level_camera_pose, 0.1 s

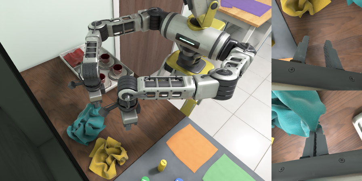R -146 680 487, 0 100 0, -30 0 95, 2. L -3 614 353, 0 100 0, -24 0 97, 32. Base. Camera 750, 4 76 65, 100 -5 0
R464670372500600500470500595002 L499653338500600500476500597032 B500500500

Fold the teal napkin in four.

R463667375500600500467500594005 L497656340500600500470500595032
